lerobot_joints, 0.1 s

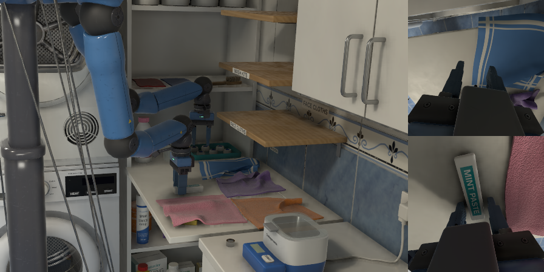R joints -39 7 88 0 -94 39, 391 35 17, 0 1 -100, -1 -100 -1, 42. L joints 10 23 81 0 -104 60, 563 299 103, 0 0 -100, 94 -34 0, 44. Torso joints 804. Base. Camera -193 -1688 677, 35 90 -25, 94 -35 3
{"right_j1.pos": -38.7, "right_j2.pos": 6.7, "right_j3.pos": 87.7, "right_j4.pos": 0.3, "right_j5.pos": -94.3, "right_j6.pos": 39.2, "right_grip.pos": 45, "left_j1.pos": 9.7, "left_j2.pos": 22.6, "left_j3.pos": 81.1, "left_j4.pos": -0.1, "left_j5.pos": -103.7, "left_j6.pos": 60.1, "left_grip.pos": 47, "t1.pos": 804.2, "forward.pos": 0.0, "left.pos": 0.0, "turn_left.pos": 0.0}

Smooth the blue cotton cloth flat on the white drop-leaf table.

{"right_j1.pos": -38.7, "right_j2.pos": 6.7, "right_j3.pos": 88.8, "right_j4.pos": 0.3, "right_j5.pos": -95.4, "right_j6.pos": 39.2, "right_grip.pos": 45, "left_j1.pos": 9.7, "left_j2.pos": 22.5, "left_j3.pos": 81.2, "left_j4.pos": -0.1, "left_j5.pos": -103.7, "left_j6.pos": 58.6, "left_grip.pos": 47, "t1.pos": 804.2, "forward.pos": -0.1, "left.pos": -0.1, "turn_left.pos": 0.0}
